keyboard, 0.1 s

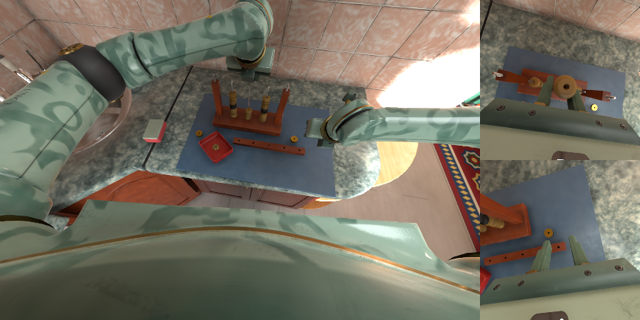R 246 435 304, 9 87 49, 98 0 -19, 36. L 34 329 447, 10 84 54, 98 1 -18, 26. Base. Camera 559, 0 90 44, 100 0 0

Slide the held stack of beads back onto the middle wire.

L> f1 x6
